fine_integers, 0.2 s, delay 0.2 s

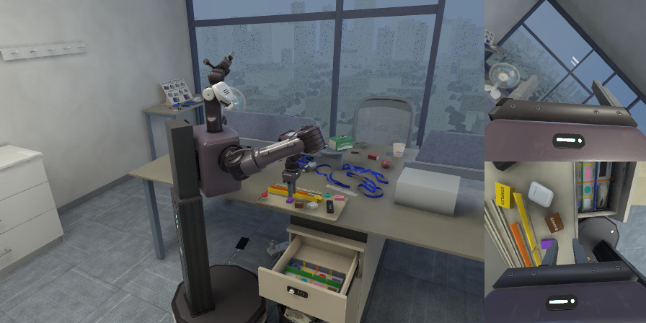R 389 -110 398, 0 -1 -100, -81 -59 1, 28. L 295 442 999, 56 77 30, 46 -60 65, 110. Base. Camera -390 -1376 1179, 35 86 -38, 92 -40 -5
38863,-11032,39789,27901,-14238,77,2835,29544,44182,99859,-11740,-13301,-24121,11000,0,0,0

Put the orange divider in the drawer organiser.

41305,-1378,40071,27948,-14251,45,2835,29537,44217,99841,-11731,-13306,-24134,11000,-2,0,1
